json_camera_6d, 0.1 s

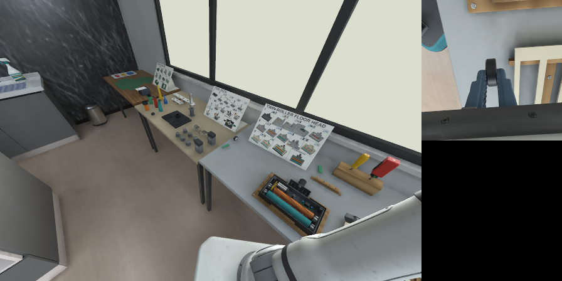R 520 410 511, 1 75 66, 71 -47 52, 13. Base. Camera 735, 0 -75 -66
{"arm": {"position": [0.520, 0.410, 0.511], "rotation": [-0.701, -0.467, 0.539, 0.713, -0.469, 0.521], "gripper": 0.013}, "base": [0.000, 0.000, 0.000]}

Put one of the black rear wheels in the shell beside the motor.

{"arm": {"position": [0.513, 0.384, 0.530], "rotation": [-0.581, -0.536, 0.612, 0.814, -0.386, 0.435], "gripper": 0.010}, "base": [0.000, 0.000, 0.000]}
